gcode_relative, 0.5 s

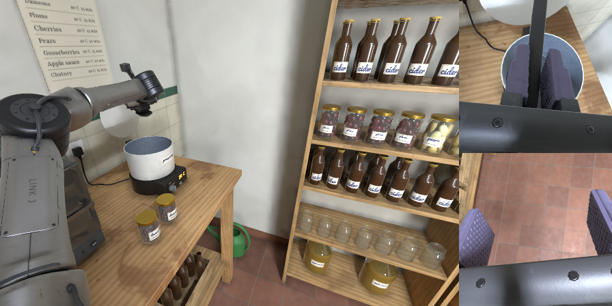R 466 -65 241, 40 70 -59, 88 -48 3, 94. L 134 951 410, -34 81 -47, 92 39 0, 15. Base. Head 70 27. Camera 192 86 607, 31 84 -45, 94 -35 0

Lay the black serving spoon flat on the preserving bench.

T2 G91 G1 X31.2 Y-25.6 Z-14.1 A0.0 B0.0 C-0.9 S0.0
